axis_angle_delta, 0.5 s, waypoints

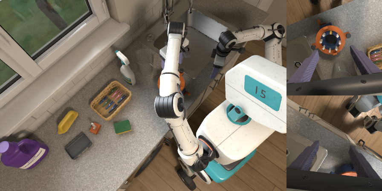R 337 -193 181, 0 0 -100, -54 84 0, 82. L 441 36 324, 0 0 -100, 0 100 0, 85. Base. Camera 39 439 1211, 37 -20 -91, -60 -79 -8

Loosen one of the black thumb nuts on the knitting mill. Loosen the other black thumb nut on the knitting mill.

right position: 13.4 10.2 -0.1; rotation: -0.01 0.00 -1.00 7.3; gripper: 3.8
left position: 0.2 7.1 -14.0; rotation: -0.97 0.25 -0.02 0.1; gripper: 3.8
base: 0.0 0.0 0.0
